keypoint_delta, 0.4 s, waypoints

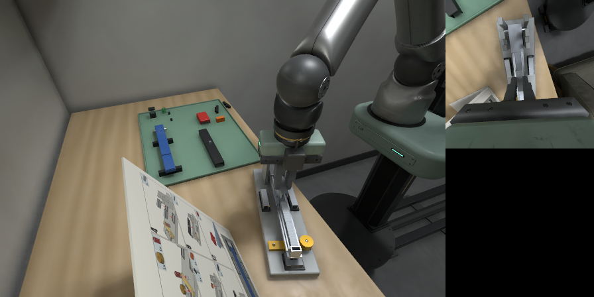R 118 374 353, 0 100 0, 100 0 0, 12. Camera 469, -2 62 78, 100 2 0

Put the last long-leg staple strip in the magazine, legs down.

R499508502504500499495500499
